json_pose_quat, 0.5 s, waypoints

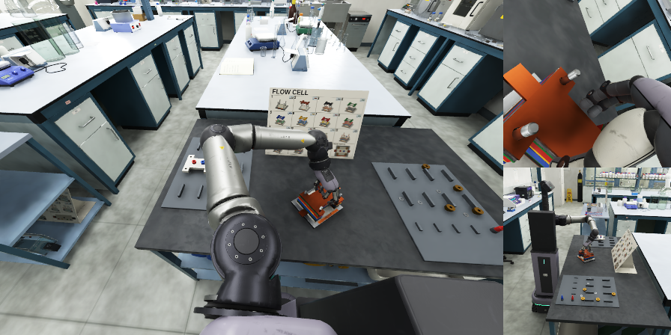R -174 -432 81, 0 0 -100, -57 82 0, 56, tips 12 5 105, 20 74 105, 6 74 105, -8 34 55. Base. Head -86 49. Camera 55 -81 605, 5 -66 -75, -100 -7 0
{"arm": {"position": [-0.174, -0.432, 0.081], "rotation": [0.001, -0.298, 0.955, 0.002], "gripper": 0.056, "thumb": [0.012, 0.005, 0.105], "index": [0.020, 0.074, 0.105], "middle": [0.006, 0.074, 0.105], "ring": [-0.008, 0.034, 0.055]}, "base": [0.000, 0.000, 0.000], "head": [-1.499, 0.852]}

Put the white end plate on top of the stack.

{"arm": {"position": [-0.126, -0.446, 0.119], "rotation": [0.001, -0.411, 0.911, 0.002], "gripper": 0.065, "thumb": [0.012, 0.001, 0.105], "index": [0.020, 0.078, 0.105], "middle": [0.006, 0.078, 0.105], "ring": [-0.008, 0.035, 0.055]}, "head": [-1.498, 0.851]}
